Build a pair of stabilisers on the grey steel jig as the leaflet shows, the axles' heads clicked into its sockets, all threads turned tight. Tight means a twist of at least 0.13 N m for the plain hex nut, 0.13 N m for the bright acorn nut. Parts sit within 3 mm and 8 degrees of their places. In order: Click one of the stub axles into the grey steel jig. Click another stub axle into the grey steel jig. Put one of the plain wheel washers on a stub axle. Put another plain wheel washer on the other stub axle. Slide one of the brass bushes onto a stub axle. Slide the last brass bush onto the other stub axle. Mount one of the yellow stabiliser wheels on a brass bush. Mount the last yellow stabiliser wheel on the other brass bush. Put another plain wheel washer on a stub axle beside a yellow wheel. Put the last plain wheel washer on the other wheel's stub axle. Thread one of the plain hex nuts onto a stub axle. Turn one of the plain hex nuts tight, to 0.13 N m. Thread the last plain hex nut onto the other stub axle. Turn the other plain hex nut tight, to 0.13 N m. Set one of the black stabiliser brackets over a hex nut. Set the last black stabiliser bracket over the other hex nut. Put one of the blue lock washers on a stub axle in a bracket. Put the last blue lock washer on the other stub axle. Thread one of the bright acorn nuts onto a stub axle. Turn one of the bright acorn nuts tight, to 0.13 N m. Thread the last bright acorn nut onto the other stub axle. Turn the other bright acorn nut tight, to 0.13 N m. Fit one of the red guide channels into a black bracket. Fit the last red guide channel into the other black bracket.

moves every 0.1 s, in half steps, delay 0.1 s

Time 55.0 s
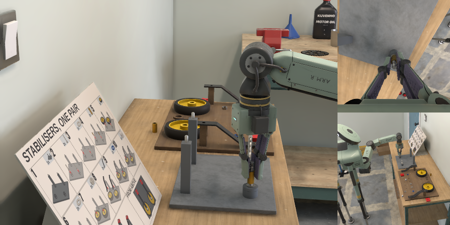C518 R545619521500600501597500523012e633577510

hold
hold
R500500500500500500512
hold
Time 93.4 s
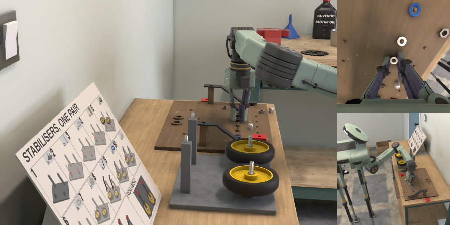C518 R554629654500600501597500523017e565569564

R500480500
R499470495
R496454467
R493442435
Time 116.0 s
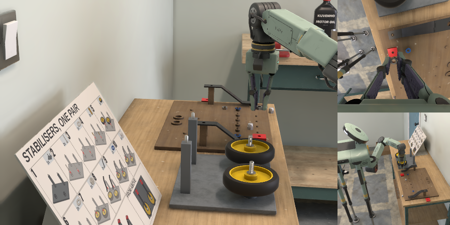C518 R562605606500600501404500526016e597562527

R472484380498444499500e582504454
R471484379497442501500e580500462
R472486377497442501500e573500469
R471488379497444501500
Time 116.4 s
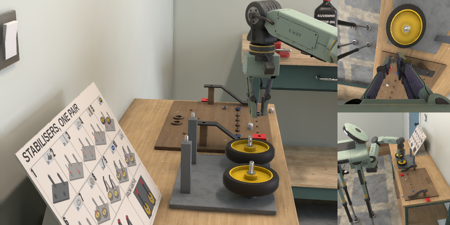C518 R557602580500600501401500485016e615564517

R470490376498444499500
R471490382498446499500
R471490382499444502500e537498492
R471494379499442502500e529500494
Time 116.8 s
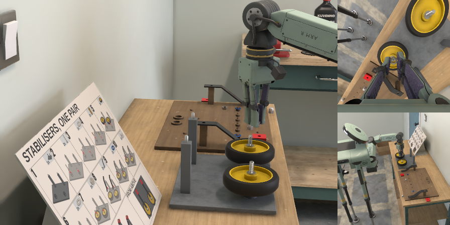C518 R552599554501600501416501446016e627563513

R471498379497444501500e521498496
R472500380497444501500
R478508402497454501500
R481516420497464501500
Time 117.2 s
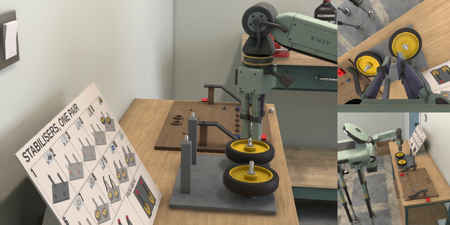C518 R547599529500600501444501417016e632563512

R488516458497480501500
R493512484
R498506499
hold
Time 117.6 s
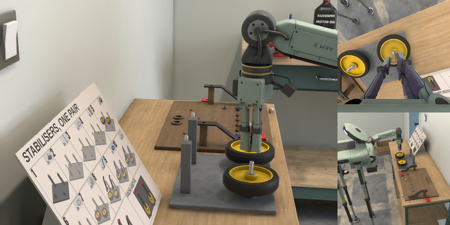C518 R545602521500600499455500411016e632563512

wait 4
R500502500
hold
R500500500
hold
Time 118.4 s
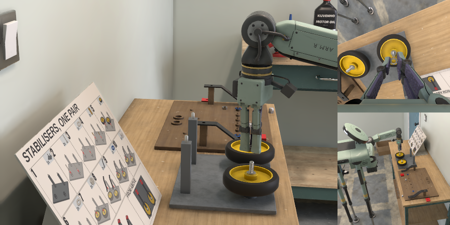C518 R545602521500600499455500411016e632563512

R500502500
R500514500502500501500
R501526498
R501530498
R500528500
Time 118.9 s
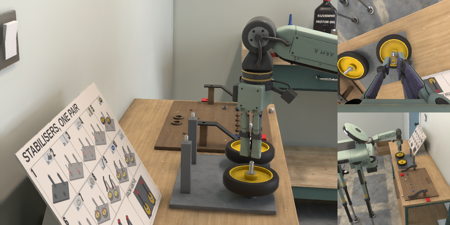C518 R545606521500600500455500411016e633565511

R500522500
R500518500
hold
hold
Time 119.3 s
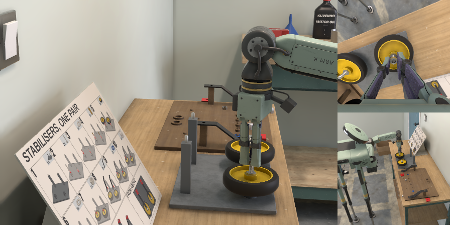C518 R545610521500600500455500411016e633567510

hold
R500512500
R500522500
R500520500
R500512500
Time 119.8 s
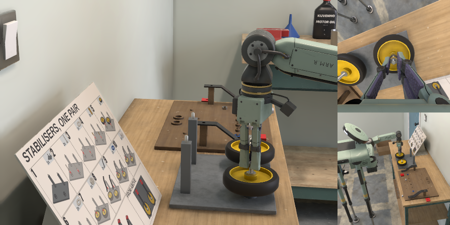C518 R545612521500600500455500411016e634568510

R500508500
R500508500
hold
R500504500
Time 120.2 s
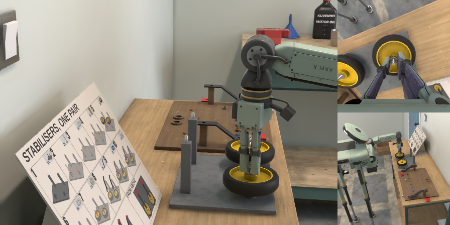C518 R545614521500600500455500411016e634569510

R500504500501500498500
hold
hold
R500504500500546500500e496520495
R500504500500592500500
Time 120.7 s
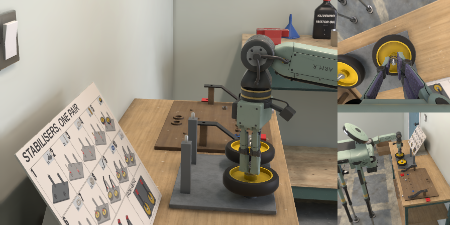C518 R545614521500600500455500411016e634569510

R500504500501612498500
R500504500501616498500e497498501
R500504500500614500500
R500504500500614500500e500498500
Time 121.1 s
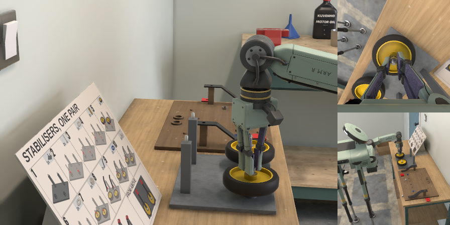C518 R545614521500600500406501465016e633572509

R500502500500614500500e499496502
R500502500500614500500
R500502500500616500500e498504499
R500502500500616500500e502494501
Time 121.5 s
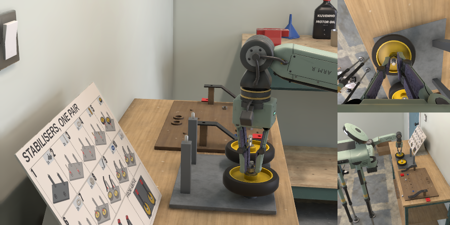C518 R545614521500600500411500546016e633573509

R500502500500616500500
R500502500500614500500e500502500
R500502500500614500500e502496501
R500502500500614500500
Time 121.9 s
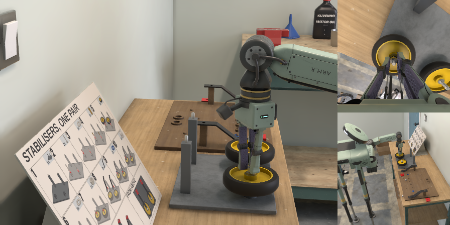C518 R545614521500600500475500597016e632573509

R500502500500614500500e501502498
R500502500500612500500e502496501
R500502500500614500500
R500502500500614500500e501506498
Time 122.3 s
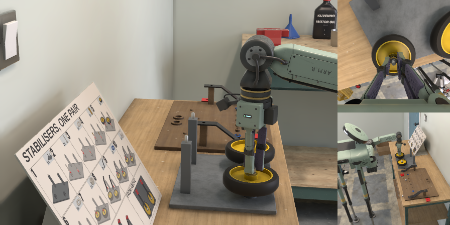C518 R545615521500600500555500583016e633572509

R500502500500614500500e504494500
R500502500500616500500
R500502500500616500500e500502500
R500502500500612500500e502496501
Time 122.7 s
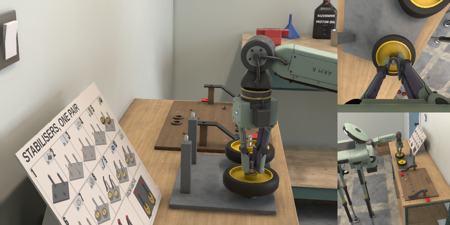C518 R545615521500600500599500514016e633573509

R500502500500616500500
R500502500500614500500e503500499
R500502500500614500500e502496501
R500502500500614500500
